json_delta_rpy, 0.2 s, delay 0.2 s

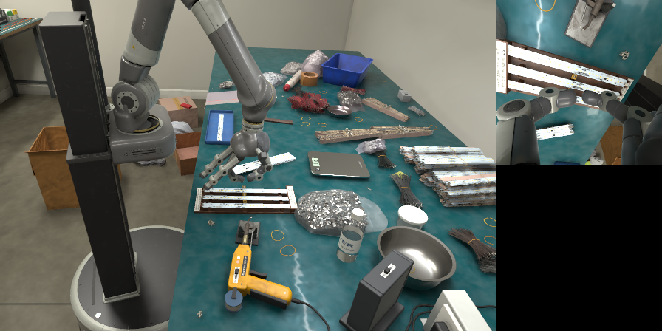R 340 -274 114, -7 0 -100, -100 3 7, 7, tips 0 -16 158, 30 125 157, 0 14 161, -30 124 157. Base. Camera 40 -1093 727, 30 79 -54, 95 -32 5

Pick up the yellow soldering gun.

{"arm": {"position": {"x": -0.5, "y": -4.7, "z": 0.8}, "rotation": {"roll": 0.1, "pitch": -0.5, "yaw": 15.1}}}
